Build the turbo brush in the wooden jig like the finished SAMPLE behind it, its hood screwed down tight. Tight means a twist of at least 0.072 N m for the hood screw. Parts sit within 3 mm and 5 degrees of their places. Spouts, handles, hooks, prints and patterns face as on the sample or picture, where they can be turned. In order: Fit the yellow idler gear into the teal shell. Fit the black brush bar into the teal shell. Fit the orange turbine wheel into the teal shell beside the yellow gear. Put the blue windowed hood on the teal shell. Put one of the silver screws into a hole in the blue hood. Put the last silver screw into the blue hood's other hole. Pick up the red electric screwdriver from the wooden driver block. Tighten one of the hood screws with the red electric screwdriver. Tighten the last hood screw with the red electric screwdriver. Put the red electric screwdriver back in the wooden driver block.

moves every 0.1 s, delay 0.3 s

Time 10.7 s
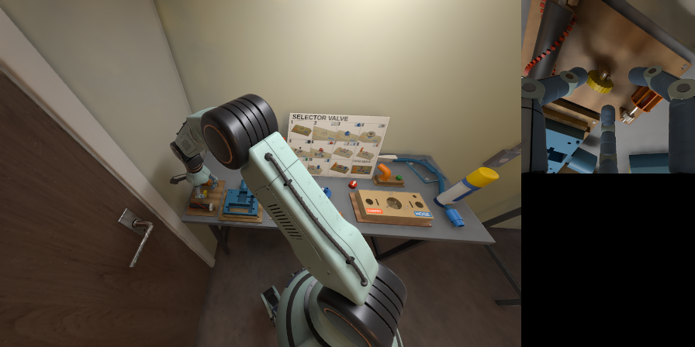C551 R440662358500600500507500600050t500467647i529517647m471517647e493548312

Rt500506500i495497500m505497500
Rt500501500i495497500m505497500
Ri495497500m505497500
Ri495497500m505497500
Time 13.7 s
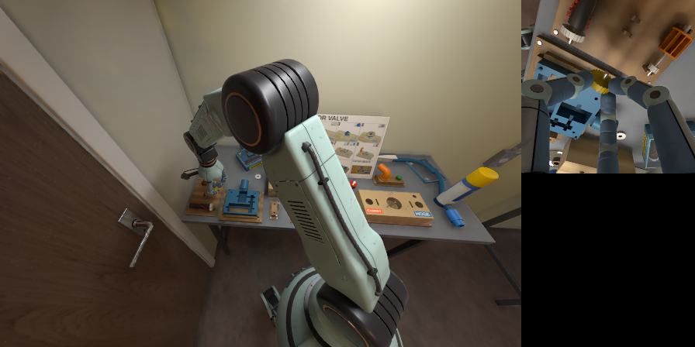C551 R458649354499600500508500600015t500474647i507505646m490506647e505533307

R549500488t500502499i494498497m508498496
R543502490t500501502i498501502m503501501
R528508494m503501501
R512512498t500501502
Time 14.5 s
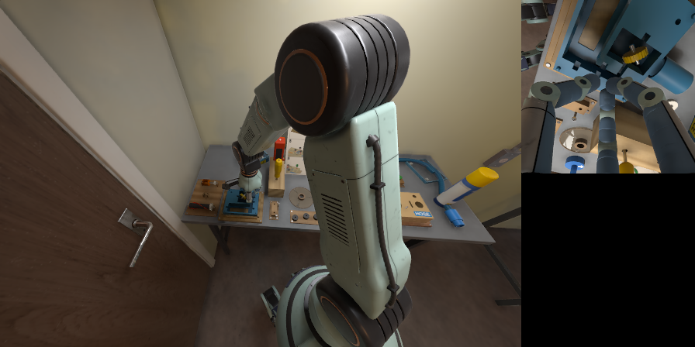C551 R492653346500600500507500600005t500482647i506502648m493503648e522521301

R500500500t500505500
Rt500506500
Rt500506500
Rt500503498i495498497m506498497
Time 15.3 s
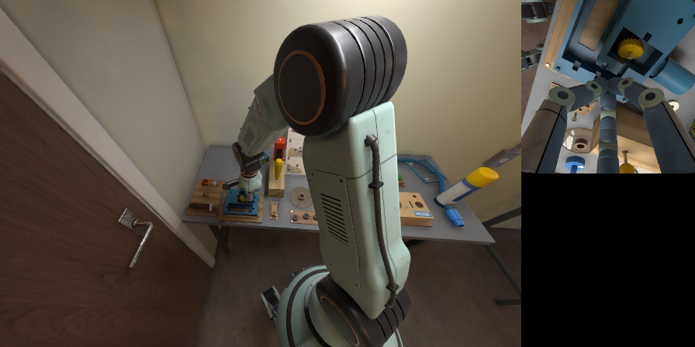C551 R492653346500600500507500600000t500492647i506504648m493504648e521522302

hold
Rm507496496
Ri494496496
hold
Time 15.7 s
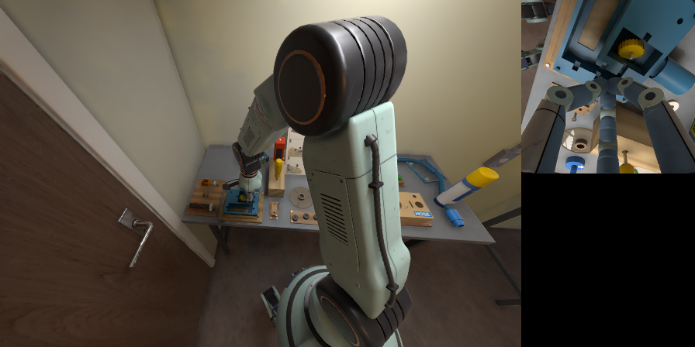C551 R492653346500600500507500600000t500492647i506503648m494503648e521522301

Rm506496496
hold
hold
hold
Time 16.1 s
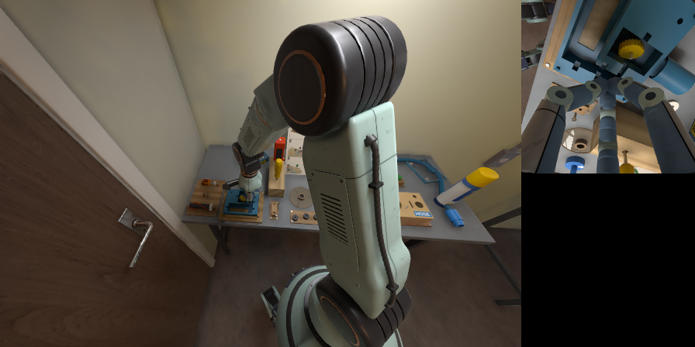C551 R492653346500600500507500600000t500492647i506503647m494503648e521522301

Rt500504498
Ri495497497
R499500500500497499500t500502498i497498497m503498497
R499500501500494498500t500497499i503501498m497501498
R497501501499491497500t500494499i507504499m493504499
R496501501499487496500t500495500i507504500m493504500
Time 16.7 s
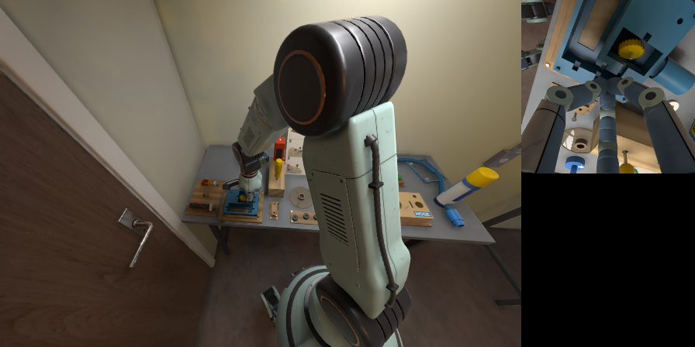C551 R492653346500600500507500600000t500492647i506503647m494503648e521522301

R496501502499484495500m495503501
R496500501498483494500
R495500502498483494500
R495501502498484495500
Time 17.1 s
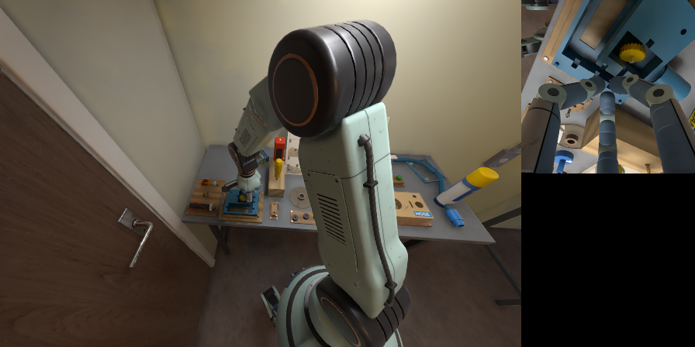C551 R491653347504600499493501600009t500487646i511505646m489506646e519523302

R495501502497484495500i499500500m501500500
R496501501497483495500
R496501501497483495500
R495501502496484494500
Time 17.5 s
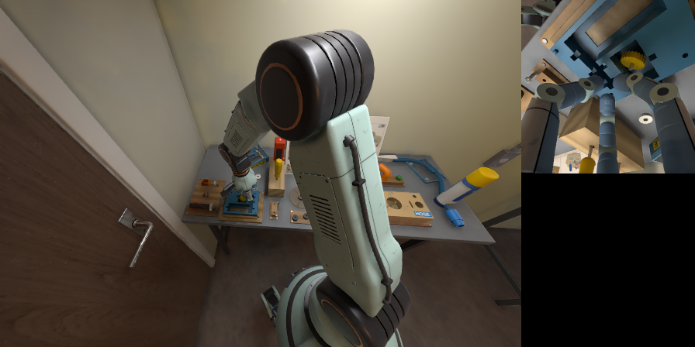C551 R489653348513599499468506595014t500486646i514507646m487507647e516525304

R496501502496484494500
R495501502496484495500
R496501501495483495500
R496501501494484495500
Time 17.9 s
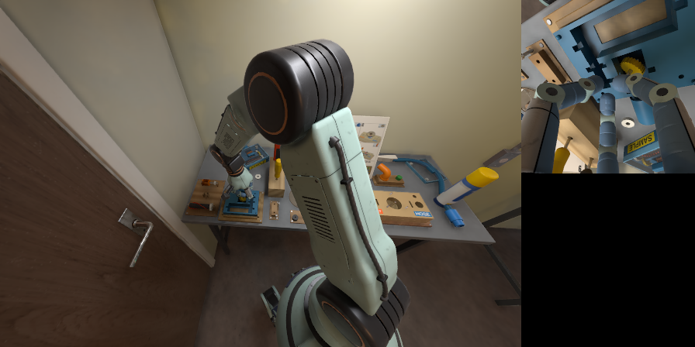C551 R487654348522598498446514583013t500486646i513507646m487507647e512528305

R495501502495484495500
R495501502495484495500
R495501502494484495500
R496501502493484494500
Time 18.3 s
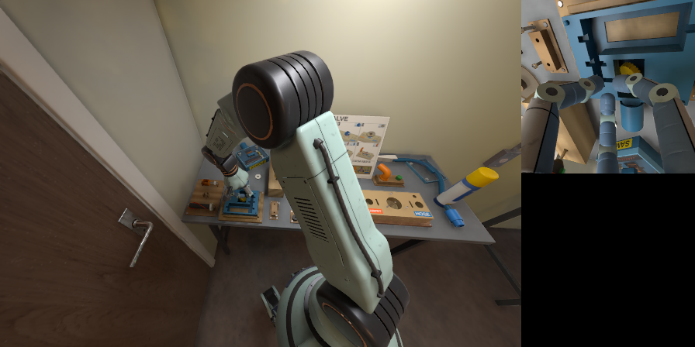C551 R486654349530595497429525566013t500486646i513507646m487507647e508531307

R496502501493484494500
R495501501493485495500
R496501502492485495500
R496501502492485495500
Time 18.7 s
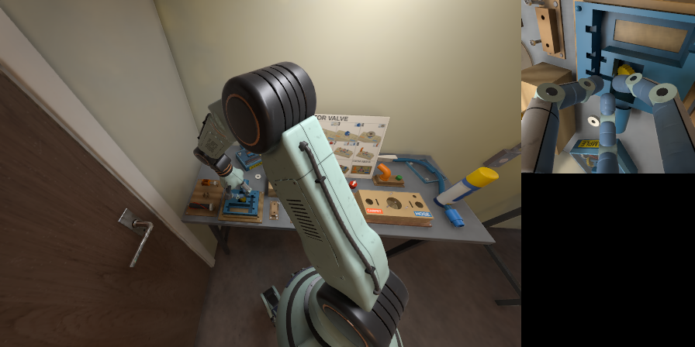C551 R484654350538592496418536544013t500486646i513507646m487507647e504535308

R495502502492485495500
R495502501492485495500
R497503501492486495500
R498504502492488496500
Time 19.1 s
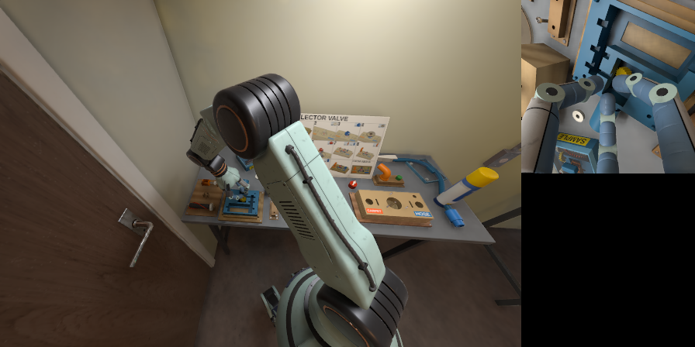C551 R482655350546589495413546519013t500486646i513507646m487507647e500539310

R499506501494491497500
R500507500497495498500
R501506500
hold
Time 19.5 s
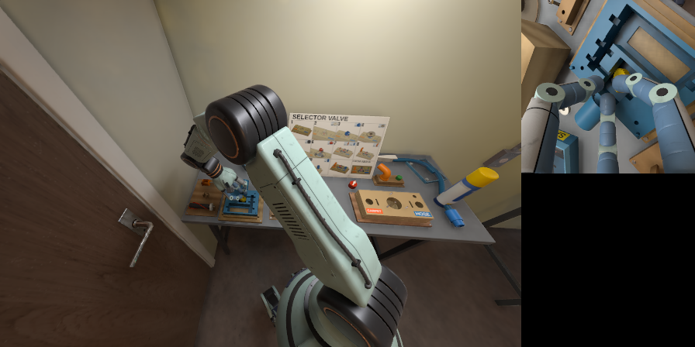C551 R481656351553585495415553495013t500486646i513507646m487507647e496544311

hold
hold
R503501499499498502500
R506502499498497503500
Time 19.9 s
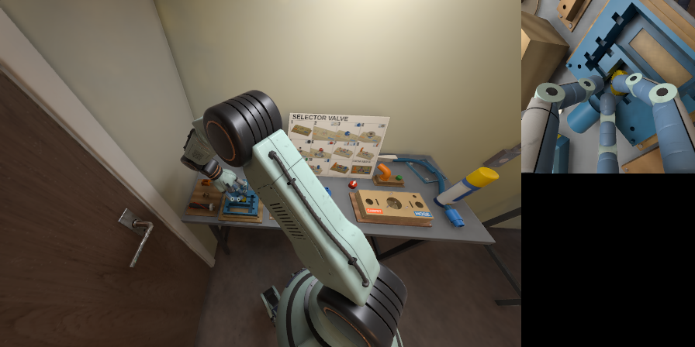C551 R481658351555583495417554490013t500486646i513507646m487507647e494546312

R507503500498497503500
R507503500499497503500
R505504499
R503504500500499501500t500504500i496498500m505498500
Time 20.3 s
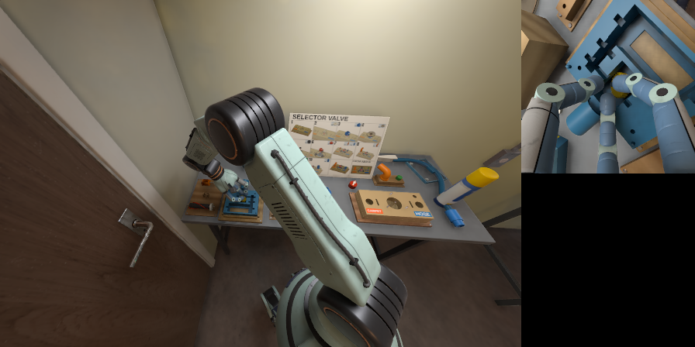C551 R483659351553585495416552487013t500486646i513507646m487507647e496545312

R502503500
R501502500t500505500i496498500m505497500
Rt500505500i496496500m505497500
R500501500t500504500i500499499m501500499
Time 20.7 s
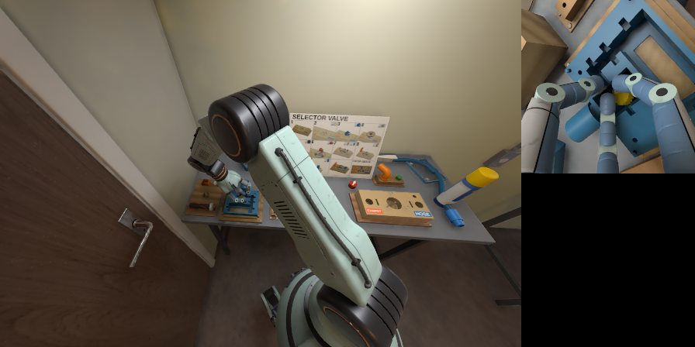C551 R485660351551586496415550484011t500487646i512507646m488507647e497543312

Rt500505500i501499499
Rt500502498i495496497m506497496
Rt500505497i491494496m511494495
Rt500506496i489492494m513493494
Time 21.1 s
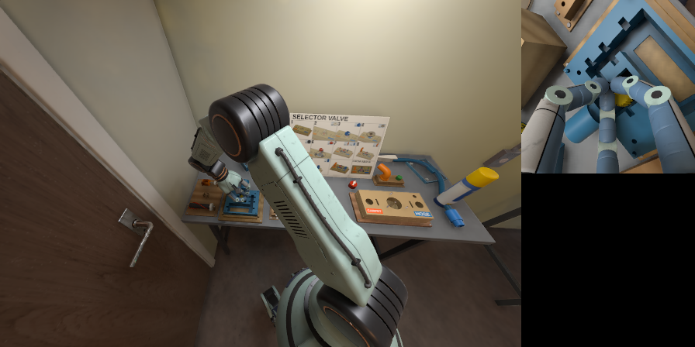C551 R485661351551586496415549484003t500492647i509506647m492504648e497544312

Rm511494494
R501501500m511495494
hold
Rt500503498i495496497m507497496
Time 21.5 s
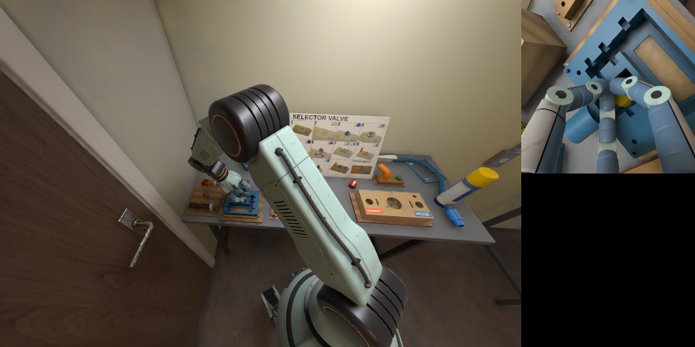C551 R485661351551586496415550484000t500493646i507505646m493503647e497544312

R501500500t500497499i501499499m500501498
R501501500499497500500t500494500i505502501m495504500
R501501500498495499500t500494501i506502501
R500501500499496499500t500496501i506502502m495504501
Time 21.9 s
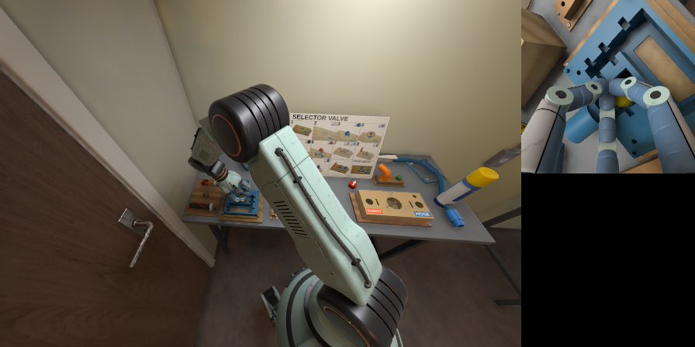C551 R485661351551586496415549484000t500493646i507505646m493502647e497544312

R500502500i506501501m496504501
R500503500m496504501
R500503500m496505502
Ri503499501m495506503
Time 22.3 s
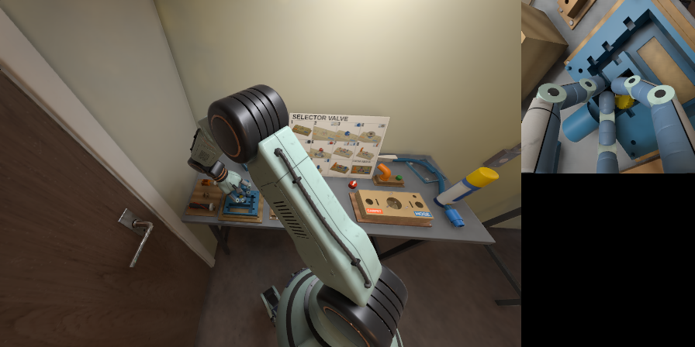C551 R485661351551586497416550479009t500487647i510508646m490504646e497544312

Ri502499501m495507503
hold
Ri501498501m494508504
Rm494509504
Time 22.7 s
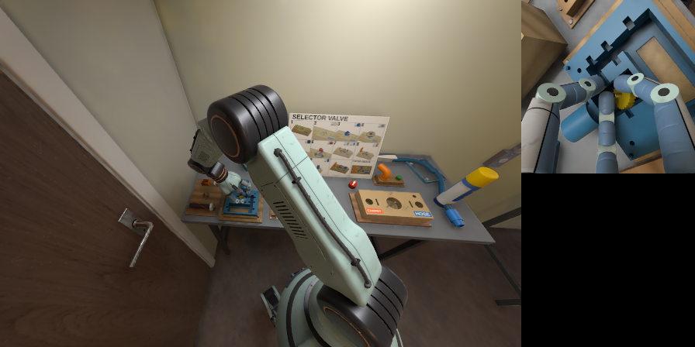C551 R485661351551586498416550479011t500486647i513508646m490504645e496544312

hold
Ri501497500m494509503
R500502501499501500500m494510503
R499500500499506500500
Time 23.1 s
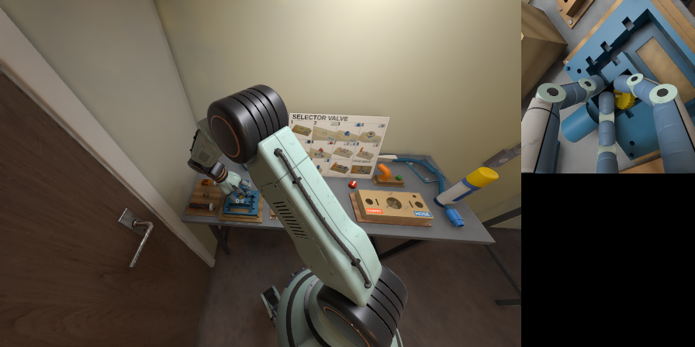C551 R485661351551586498416550479011t500486647i513508647m489504646e496544312

R499498499500511500500m494510503
R498498499500513500500i501496500m494509503
R498499499499513500500m495507502
R498501499499508501500
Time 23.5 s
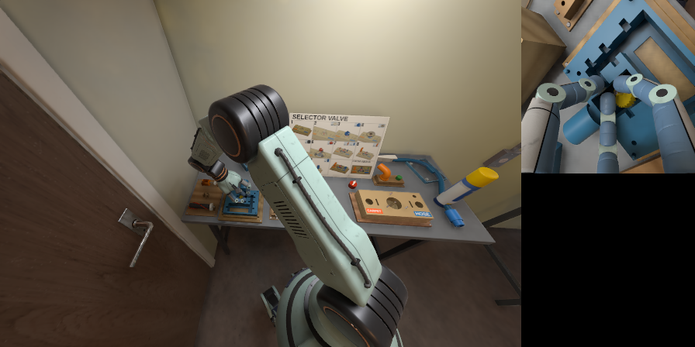C551 R484661351550586494414549484012t500486647i512508647m488507647e497544312

R500502499500503500500i499501500m497504501
R501502498i499502500m497503501
R501503498m498502501
Rm499501500
